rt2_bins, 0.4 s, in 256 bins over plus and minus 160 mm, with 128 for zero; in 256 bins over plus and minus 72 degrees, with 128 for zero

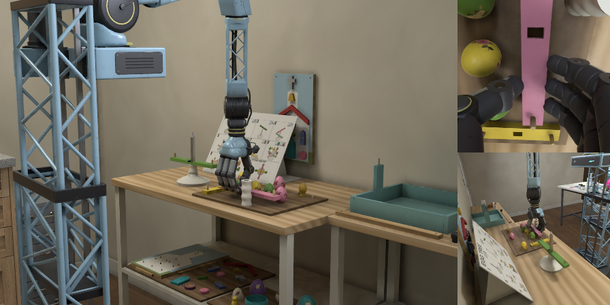R 612 148 57, 1 0 -100, -99 -11 0, 25, tips 0 -25 175, 30 23 177, 0 23 178, -30 24 177. Camera -668 -1558 527, 58 80 -16, 81 -59 -1

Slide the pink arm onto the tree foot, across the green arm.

0 148 159 184 128 128 106 239 128 128 128 128 128 128 128 128 128 128 128 128
